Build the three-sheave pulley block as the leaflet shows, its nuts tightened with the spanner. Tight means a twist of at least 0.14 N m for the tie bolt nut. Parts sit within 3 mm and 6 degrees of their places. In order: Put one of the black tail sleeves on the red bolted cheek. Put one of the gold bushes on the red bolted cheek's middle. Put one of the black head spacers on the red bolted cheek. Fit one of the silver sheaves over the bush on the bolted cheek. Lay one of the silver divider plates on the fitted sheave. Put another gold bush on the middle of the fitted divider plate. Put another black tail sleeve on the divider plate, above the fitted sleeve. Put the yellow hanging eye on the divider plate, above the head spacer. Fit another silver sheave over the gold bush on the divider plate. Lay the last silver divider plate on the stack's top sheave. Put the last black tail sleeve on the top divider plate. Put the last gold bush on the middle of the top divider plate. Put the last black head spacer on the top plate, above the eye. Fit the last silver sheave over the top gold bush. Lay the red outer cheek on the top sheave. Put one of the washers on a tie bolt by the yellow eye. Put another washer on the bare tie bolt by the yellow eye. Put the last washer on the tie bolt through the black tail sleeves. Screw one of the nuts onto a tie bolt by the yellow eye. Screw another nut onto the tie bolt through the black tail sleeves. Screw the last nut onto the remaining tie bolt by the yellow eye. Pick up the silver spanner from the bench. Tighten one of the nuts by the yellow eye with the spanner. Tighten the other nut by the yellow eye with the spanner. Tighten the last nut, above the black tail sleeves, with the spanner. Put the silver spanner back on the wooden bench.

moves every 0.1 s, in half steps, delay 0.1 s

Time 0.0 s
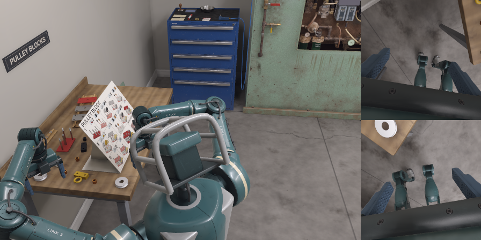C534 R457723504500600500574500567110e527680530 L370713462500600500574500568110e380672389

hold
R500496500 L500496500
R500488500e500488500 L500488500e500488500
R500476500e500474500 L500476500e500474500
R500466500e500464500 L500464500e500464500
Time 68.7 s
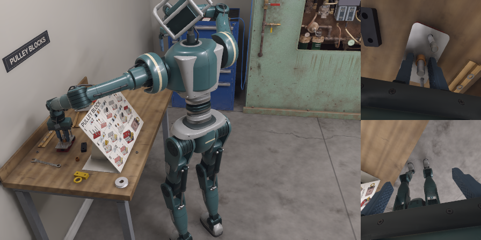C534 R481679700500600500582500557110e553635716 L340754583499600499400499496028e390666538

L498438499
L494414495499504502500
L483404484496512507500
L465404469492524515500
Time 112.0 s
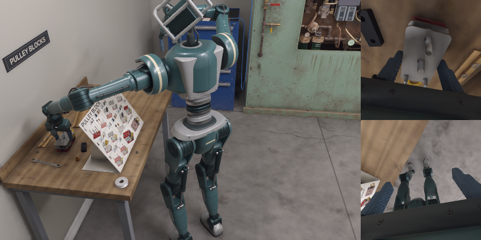C534 R481679700500600500582500557110e553636716 L340753584501598521400499509064e393665533

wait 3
L500500500500500500510
L500500500500500500509
hold
hold
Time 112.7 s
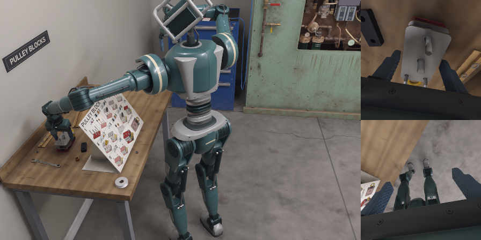C534 R481679700500600500582500557110e553636716 L340753584501598521400499509073e393665533

L499488498
L499464498
L502436501
L504412505500502500500
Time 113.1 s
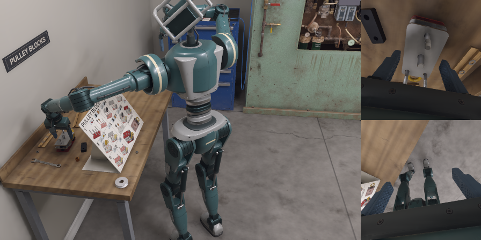C534 R480679700500600500582500557110e553636716 L340748583501598521400499508073e394665531

L518410518496514501460
L541428538492532500460
L560454559488548502460
L570480573487558504468
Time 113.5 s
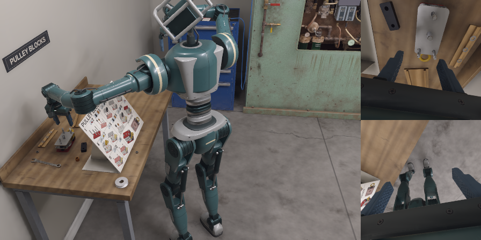C534 R481679699500600500582500557110e553636716 L346731589503599517403499524058e397665528

L576500577487564506500
L575510575487564506500
L572526572490560507500
L564548566492552507500
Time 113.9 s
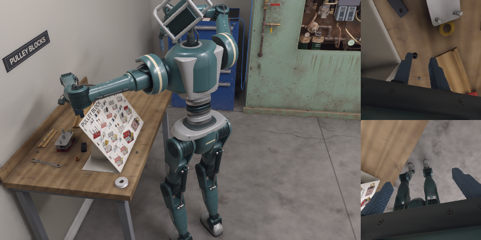C534 R481679700500600500582500557110e553636716 L362731605503600505424499565031e392664535

Re500500500 L552570553494542506500e471498557
L534588536497530505500e475500554
L517584520499516502500
L509570508500506500500
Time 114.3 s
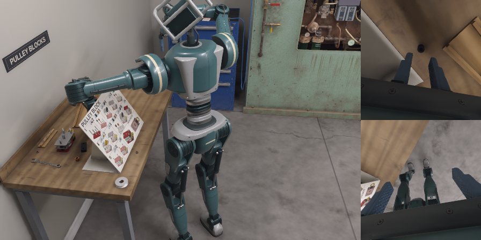C534 R481679700500600500582500557110e553636716 L371747616500600500445500584031e386664547

L501542502
L500518500
hold
hold
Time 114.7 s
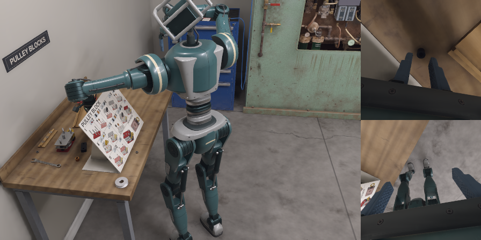C534 R481679700500600500582500557110e553636716 L372754616500600500446500584031e384665551

hold
L499512498
L500526500
L500532500
L498530501
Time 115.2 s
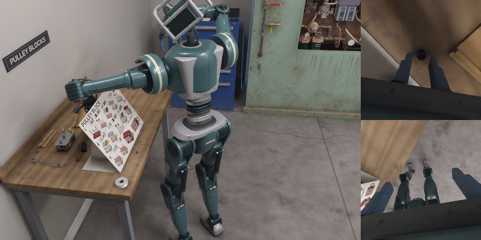C534 R481679700500600500582500557110e553636716 L372757616499600500446500584031e384666552

L500524500
L500516500
hold
L500502500
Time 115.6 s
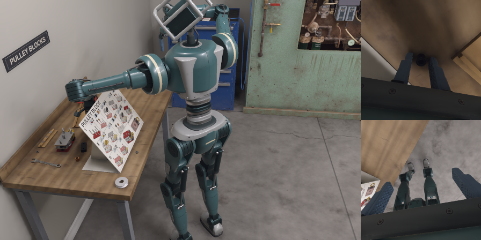C534 R481679700500600500582500557110e553636716 L371762616499600500446500584031e383667554

hold
L502500499500500500478
hold
hold
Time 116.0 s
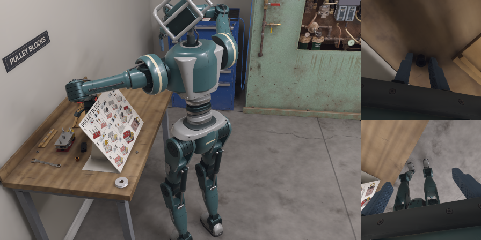C534 R481679700500600500582500557110e553636716 L372762616499600500446500584026e383667554

hold
hold
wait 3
L498478499
L497452497
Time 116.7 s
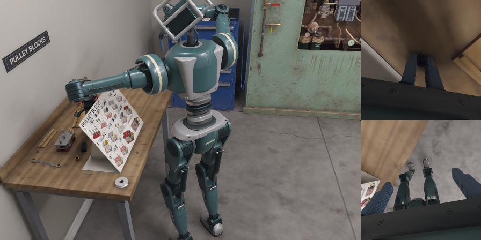C534 R481679700500600500582500557110e553636716 L372762616499600500446500584016e383667554

L493426492500496500500
L488410483500492500500
L475408466500484500500
L463420448500478500500
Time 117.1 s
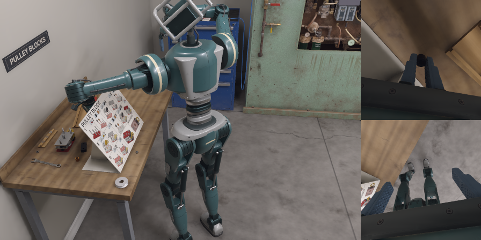C534 R481679700500600500582500557110e553636716 L371751615499600500444499583016e386664547

L450440432500472500500
L443460423498466501500
L437480417498464501500
L436492415500462500500e527508465
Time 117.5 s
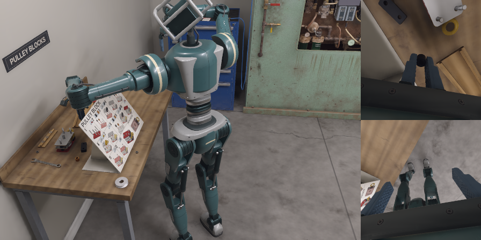C534 R481679700500600500582500557110e553636716 L361735600499600500428499569016e392664534

L436498413500462500500e523510472
L438500412498462501500e519510480
L439504416498464501500
L443510423500466500500
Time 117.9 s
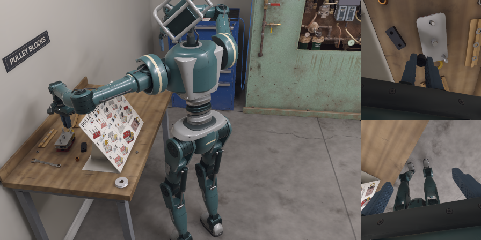C534 R481679700500600500582500557110e553636716 L349734584500600500413500550016e397666528

L461524447500476500500
L479532473499488502500
L493524492
L499508498500500500500
